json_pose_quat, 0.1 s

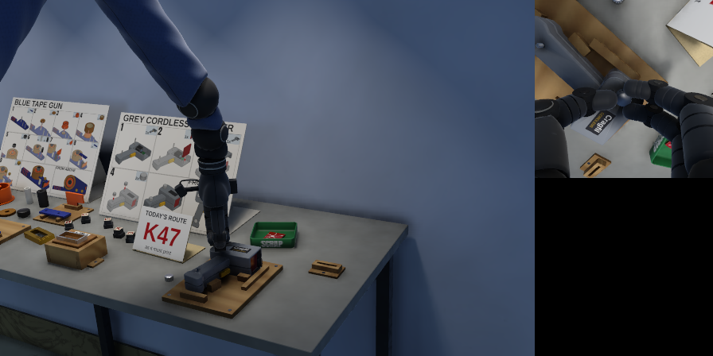R 599 -670 888, 0 0 -100, 100 -4 0, 6, tips 0 -19 159, 15 9 160, -15 10 160. Camera -708 -585 1520, 93 -14 -34, -17 -98 -5
{"arm": {"position": [0.599, -0.670, 0.888], "rotation": [0.001, -0.721, -0.693, 0.000], "gripper": 0.006, "thumb": [0.000, -0.019, 0.159], "index": [0.015, 0.009, 0.160], "middle": [-0.015, 0.010, 0.160]}}

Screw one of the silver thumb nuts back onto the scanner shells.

{"arm": {"rotation": [0.001, -0.719, -0.695, 0.000], "gripper": 0.000, "thumb": [0.000, -0.016, 0.157], "index": [0.015, 0.006, 0.159], "middle": [-0.015, 0.007, 0.159]}}
